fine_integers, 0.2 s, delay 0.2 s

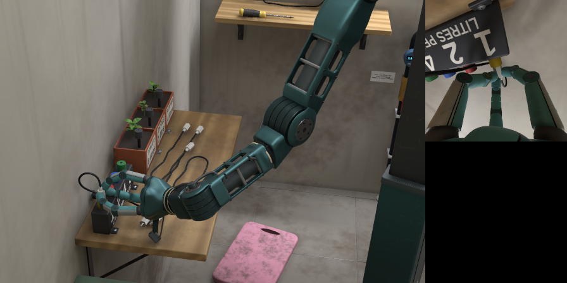R 461 404 101, 97 26 -1, -17 67 73, 4, tips 0 -5 146, 17 10 152, -6 3 149. Base. Camera -303 1299 955, 41 -74 -53, -87 -49 2
46135,40413,10066,4483,15795,8336,441,0,-546,14649,1655,956,15205,-601,347,14869,0,0,0

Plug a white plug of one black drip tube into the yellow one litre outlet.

46275,40278,8187,4429,16139,8125,3696,0,1706,12939,-2740,-1541,11025,2809,-1601,11203,-6,0,2
